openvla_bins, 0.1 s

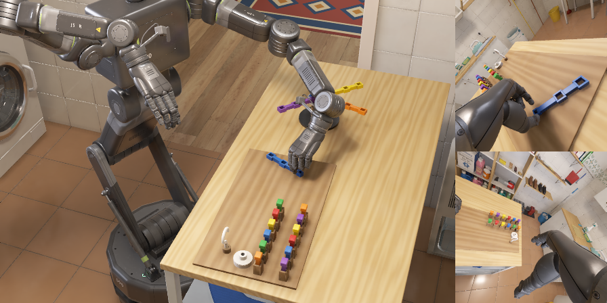R -171 -103 1681, 3 77 63, 68 45 -58, 96, tips 15 -12 123, 21 106 124, 4 106 125, -13 107 122, -28 104 102. L 222 50 2008, 3 78 63, 74 -44 51, 12, tips 15 -28 124, 15 -66 126, 6 -43 74, -10 -40 66, -21 -40 59. Base. Camera 1352, -3 -78 -63

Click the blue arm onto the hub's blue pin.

128 128 128 128 128 128 255 128 128 128 128 128 128 128 128 128 128 128 128 128 128 128 128 130 129 128 127 126 18 128 127 128 128 130 128 128 128 128 128 128 128 128 128 128 128 128 128
